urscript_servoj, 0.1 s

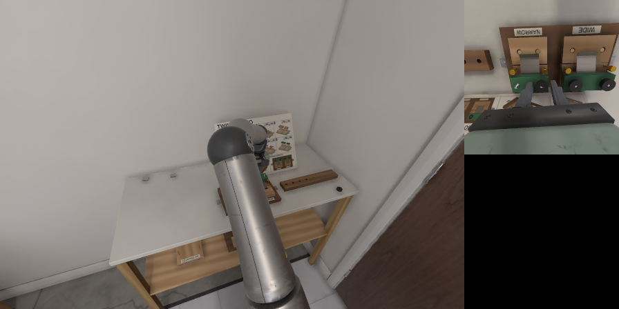R joints -10 45 -42 86 33 61 137, 596 -174 79, 0 0 -100, -5 100 0, 36. Torso joints 450. Base. Camera 16 123 677, 77 -25 -59, -31 -95 0
servoj([-0.1712, 0.7911, -0.7392, 1.5097, 0.5784, 1.0641, 2.3854])
rq_move(172)
set_torso([0.450])
set_base([0.000, 0.000, 0.0000])

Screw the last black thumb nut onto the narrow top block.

servoj([-0.1727, 0.7873, -0.7420, 1.5077, 0.5760, 1.0698, 2.3887])
